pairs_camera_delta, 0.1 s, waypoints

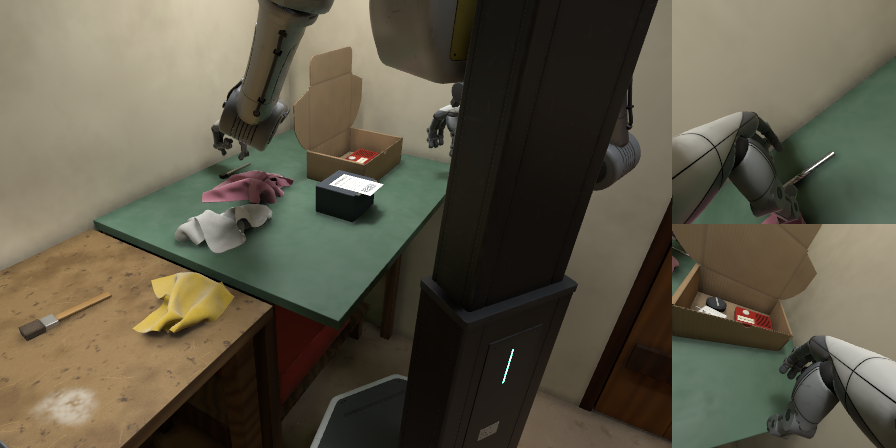R 299 -215 1264, -3 87 50, -44 -46 77, 63, tips 12 11 134, 25 90 135, 7 90 135, -11 91 132. L -305 -203 1329, -3 87 50, 85 29 -45, 34, tips 14 -17 125, 16 -86 128, 6 -47 80, -11 -43 72. Base. Camera 1350, 3 -87 -50

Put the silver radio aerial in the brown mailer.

R: position x=+0 y=+0 z=+0 grip=+1 thumb thumb_x=+0 thumb_y=+0 thumb_z=+0 index index_x=+0 index_y=+0 index_z=+0 middle middle_x=+0 middle_y=+0 middle_z=+0 ring ring_x=+0 ring_y=+0 ring_z=+0 | L: position x=+0 y=+4 z=+2 rotation rx=+0.3 ry=+0.1 rz=-0.1 grip=-12 thumb thumb_x=+2 thumb_y=-9 thumb_z=-3 index index_x=+1 index_y=+10 index_z=-4 middle middle_x=+0 middle_y=+0 middle_z=+0 ring ring_x=+0 ring_y=+0 ring_z=+0 | base forward=+0 left=+0 turn_left=+0.0
